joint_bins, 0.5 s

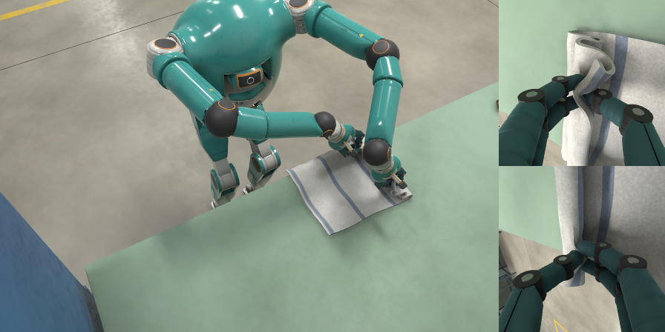R joints 119 23 -98 84 -73 30 -12, 460 224 853, 0 62 -78, 0 -78 -62, 0, tips 0 -6 145, 12 4 146, -12 5 147. L joints 112 43 -97 64 -94 93 -44, 618 246 848, -1 47 -88, 1 -88 -47, 0, tips 0 8 145, 12 -5 148, -12 -3 145. Torso joints 411. Base. Camera 1128 -461 1971, -55 25 -80, 46 89 -4

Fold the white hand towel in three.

129 142 122 145 122 126 132 1 128 128 128 128 128 128 128 128 128 128 113 129 118 129 130 133 0 128 128 128 128 128 128 128 128 128 128 128 128 128
